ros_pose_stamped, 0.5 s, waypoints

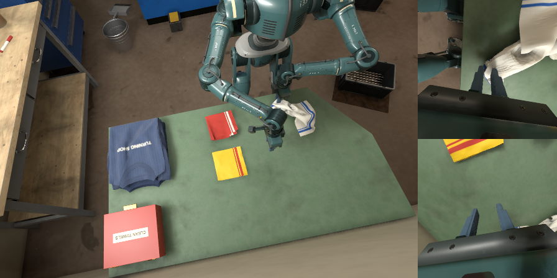R 572 -145 938, 9 5 -99, -100 2 -9, 38. L 291 1 830, 7 0 -100, 100 0 7, 16. Base. Camera 875 -401 1843, -39 -1 -92, 17 98 -8
right_pose: {position: {x: 0.5717, y: -0.1451, z: 0.9383}, orientation: {x: -0.701, y: 0.711, z: -0.015, w: 0.051}}
right_gripper: {position: 0.0384}
left_pose: {position: {x: 0.2914, y: 0.0006, z: 0.8301}, orientation: {x: 0.708, y: 0.705, z: 0.024, w: 0.024}}
left_gripper: {position: 0.0159}
base: {forward: 0.0000, left: 0.0000, turn_left: 0.000}

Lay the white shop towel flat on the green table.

right_pose: {position: {x: 0.5709, y: -0.1440, z: 0.9380}, orientation: {x: -0.701, y: 0.712, z: -0.015, w: 0.051}}
left_pose: {position: {x: 0.2840, y: 0.0010, z: 0.8340}, orientation: {x: 0.707, y: 0.707, z: 0.016, w: 0.014}}
left_gripper: {position: 0.0397}
base: {forward: 0.0000, left: -0.0001, turn_left: 0.000}
